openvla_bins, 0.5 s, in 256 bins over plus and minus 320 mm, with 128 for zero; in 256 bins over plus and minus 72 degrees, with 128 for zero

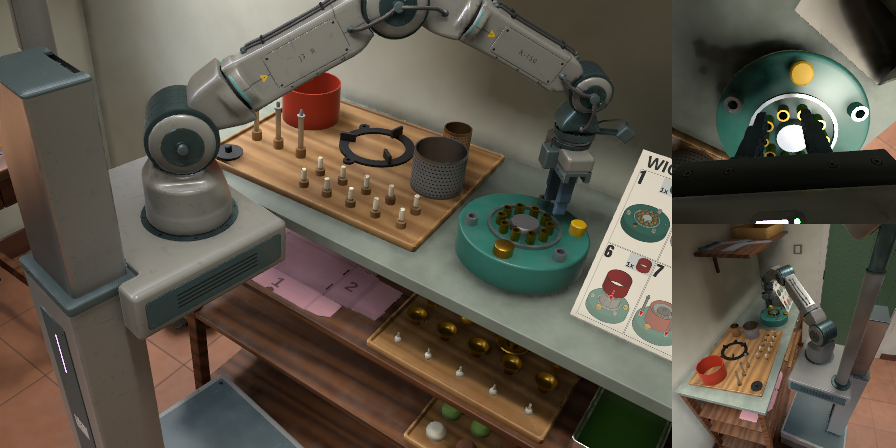R 401 -42 1216, -3 81 59, 7 59 -80, 37. Base. Camera 786, 4 -81 -59

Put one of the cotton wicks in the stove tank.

81 115 146 128 114 118 59 128 128 128
